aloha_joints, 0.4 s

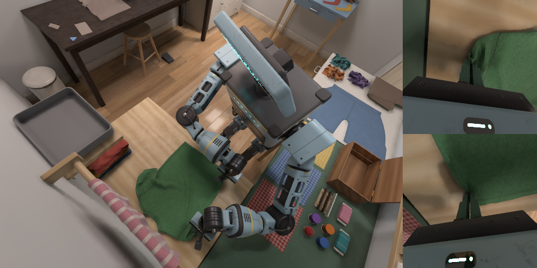R joints 96 -13 -93 93 68 -93 91, 304 155 774, 0 1 -100, 26 -97 -1, 5. L joints 69 37 -39 99 40 -96 52, 571 283 777, 27 6 -96, 28 -96 2, 4. Torso joints 373. Base. Camera 658 220 1709, -36 -32 -87, -82 56 14
[1.203, 0.641, -0.683, 1.723, 0.697, -1.682, 0.903, 0.03, 1.682, -0.219, -1.629, 1.628, 1.178, -1.616, 1.585, 0.04, 0.373, 0.000, 0.000, 0.000]

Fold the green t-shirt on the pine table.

[1.255, 0.623, -0.675, 1.754, 0.713, -1.760, 0.923, 0.03, 1.717, -0.209, -1.616, 1.659, 1.213, -1.629, 1.604, 0.00, 0.372, 0.000, 0.000, 0.000]
